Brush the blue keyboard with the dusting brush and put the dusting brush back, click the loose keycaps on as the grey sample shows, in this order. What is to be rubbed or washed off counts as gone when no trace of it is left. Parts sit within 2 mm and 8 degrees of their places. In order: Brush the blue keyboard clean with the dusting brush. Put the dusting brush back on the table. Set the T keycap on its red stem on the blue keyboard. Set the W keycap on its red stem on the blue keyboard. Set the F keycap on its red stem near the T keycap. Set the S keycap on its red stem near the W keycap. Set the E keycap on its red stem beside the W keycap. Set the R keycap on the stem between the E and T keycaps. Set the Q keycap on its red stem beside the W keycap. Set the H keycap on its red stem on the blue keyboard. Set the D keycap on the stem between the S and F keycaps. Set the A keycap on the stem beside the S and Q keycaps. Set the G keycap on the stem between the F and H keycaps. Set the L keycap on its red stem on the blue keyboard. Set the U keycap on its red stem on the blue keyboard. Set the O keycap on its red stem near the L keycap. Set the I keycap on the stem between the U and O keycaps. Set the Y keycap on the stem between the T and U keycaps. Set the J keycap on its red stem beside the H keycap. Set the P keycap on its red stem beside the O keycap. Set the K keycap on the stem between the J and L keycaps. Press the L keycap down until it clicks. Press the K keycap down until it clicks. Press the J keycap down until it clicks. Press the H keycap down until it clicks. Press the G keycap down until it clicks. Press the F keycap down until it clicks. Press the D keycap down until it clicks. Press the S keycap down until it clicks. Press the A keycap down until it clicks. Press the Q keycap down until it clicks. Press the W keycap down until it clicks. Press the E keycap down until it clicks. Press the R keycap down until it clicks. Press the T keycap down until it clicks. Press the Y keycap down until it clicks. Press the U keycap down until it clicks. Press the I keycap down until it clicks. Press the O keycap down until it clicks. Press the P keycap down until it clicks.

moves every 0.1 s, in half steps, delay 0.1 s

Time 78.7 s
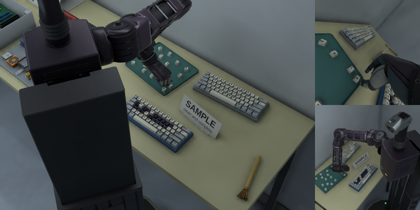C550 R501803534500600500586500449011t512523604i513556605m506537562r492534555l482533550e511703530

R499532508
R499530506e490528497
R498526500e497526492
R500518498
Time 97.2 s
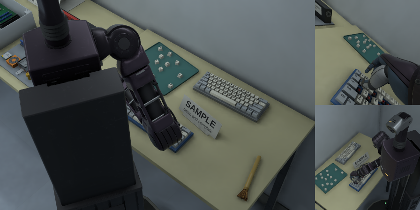C550 R468797518485598509557501582011t513522605i513556605m506536562r492534555l482533550e501754439

R395504584516480523500e506526606
R396500586518480522500e507520618
R400496590518480520500e508510626
R410494591516480519500e508498632
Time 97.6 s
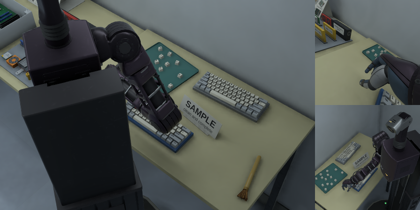C550 R447797535469594518545498589011t513522605i513556605m506536562r492534555l482533550e502758462

R420490590515480515500e507484636
R436490588513480511500e509472636
R449490583509482507500e509458636
R464492572502484502500e510448630
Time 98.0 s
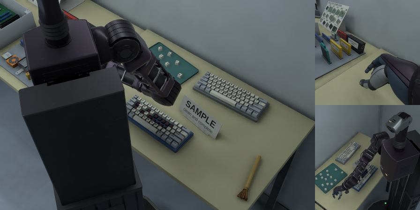C550 R435795551461589521535493593011t513522605i513556605m506536562r492534555l482533550e502756482

R481494556496488496500e509436620
R500500542489492491500e510428608
R521504532485498485500e513422597
R545506526480502480500e514418585
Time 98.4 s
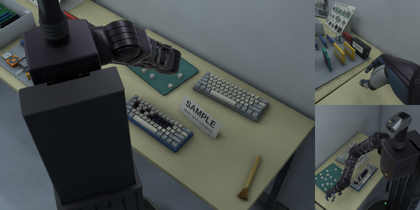C550 R432795562462591515528495596011t513522605i513556605m506536562r492534555l482533550e504744505

R568504524480508476500e517416571
R585500526482514476500e518416559
R597496527486520475500e518422546
R603490527488524475500e519426536
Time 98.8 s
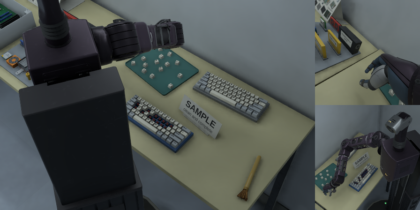C550 R447797567478597506535502594011t513522605i513556605m506536562r492534555l482533550e507728520

R605486522490526477500e521432526
R598484519492526481500e516440521
R588482514492524483500e517448512
R575482509495522486500e513458509
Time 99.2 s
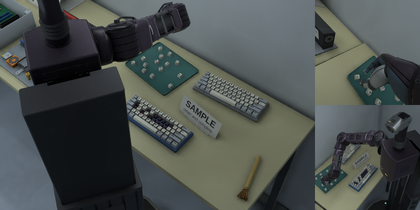C550 R470794572494600502553502585011t513522605i513556605m506536562r492534555l482533550e511712526

R559484505495518488500e511468505
R545488504497514492500e508476503
R526492502499508494500e506486501
hold
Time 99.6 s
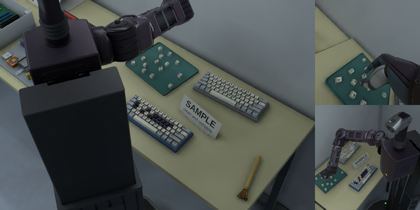C550 R480791573499600500561500579011t513522605i513556605m506536562r492534555l482533550e513707527

hold
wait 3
R500498496
hold
hold
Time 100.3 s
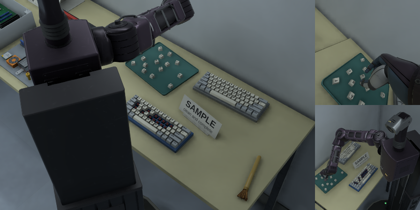C550 R480791573500600500561500579011t513522605i513556605m506536562r492534555l482533550e513707527

hold
R498496498
R498494498
R500506496498500500500
R502526496
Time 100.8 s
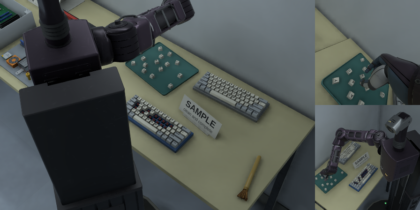C550 R480791572500600500561500579011t513522605i513556605m506536562r492534555l482533550e514707527

R503546494
R501556494
R502546496
R500526498
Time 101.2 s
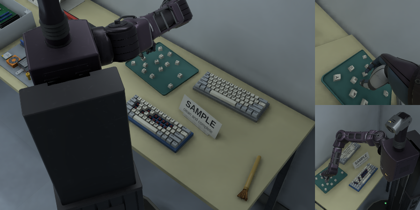C550 R481800571500600499561501579011t513522605i513556605m506536562r492534555l482533550e511712527

R500510498502502500500
R498502498
hold
hold
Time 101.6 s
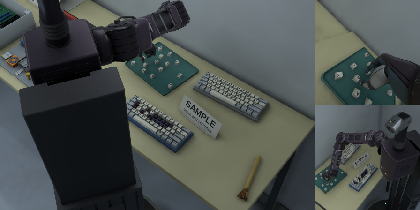C550 R481802571500600500562500579011t513522605i513556605m506536562r492534555l482533550e510713527

hold
R498512500
R496524500
R496536500500502500500e478518504
R496536500
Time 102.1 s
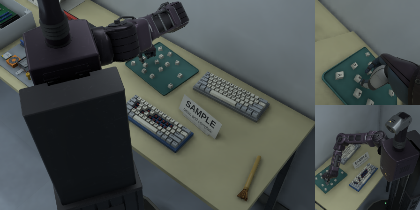C550 R481805572500600500562500579011t513522605i513556605m506536562r492534555l482533550e509715527

R496530500
R498520498
R500510498
hold
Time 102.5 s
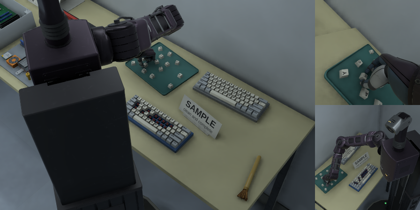C550 R480811572500600500562500578011t513522605i513556605m506536562r492534555l482533550e505719527

hold
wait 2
Rt500506500i500496500
hold
Ri500496500
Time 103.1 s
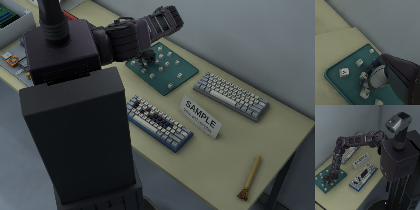C550 R481811572500600500563500578006t513526605i513553605m506536562r492534555l482533550e505719527

Rt500502499i500499500
Rt501507498i501494498m500500499r500500499l500500499
Ri501493498m500500497r500500497l501500498
R498498498t501507498
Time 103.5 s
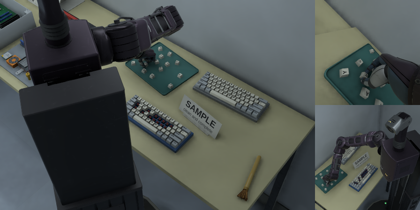C550 R481811572500600500563500578004t513528604i513552605m506536561r492534554l482533549e505719527

R498492498t500507498m500500497r500500498l501500498
R498486496m500500497r500500498l500500498
R499472492500496500500r500500498l500500498
R500460482500488500500m500500497r500500498l500500498
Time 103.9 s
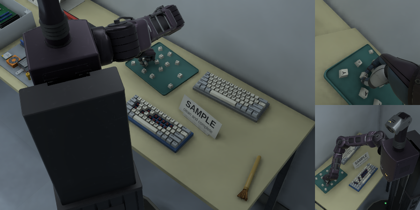C550 R480809572500600500562500578003t513528604i513552605m506536557r492534551l482533547e506717527

R502450458500474500500
R503448429500456500500
R507458399500438500500m500501499r499501499l500501499e582456456
R509472379500424500500e583460444
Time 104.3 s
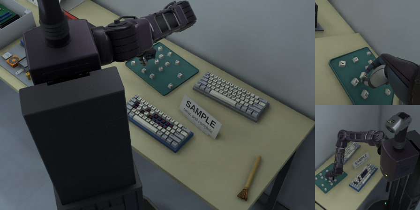C550 R482799560500600500538500592003t512528604i513552605m506537555r492534550l482533545e519709522

R507488365498416500500
R507496361498412500500
R509500357498408500500i501493498r500501499l500501499
R509502359498410502500e563478418
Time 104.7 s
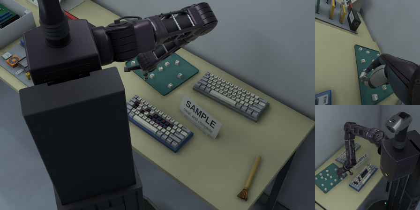C550 R483798537501600500489500599004t512528604i513552605m506537554r491534549l482534545e530705512

R509506361498412500500
R508508371500416500500
R506514397500432500500
R505520423498452500500
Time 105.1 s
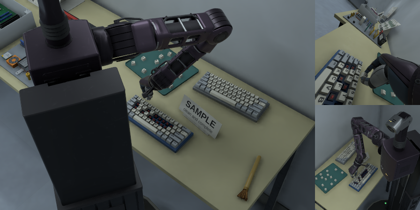C550 R485799509501600501433500574004t512528604i513552605m506537554r491535548l482535544e541701498

R502520458498472500500
R500514482
R498508496
R498504498498500500500
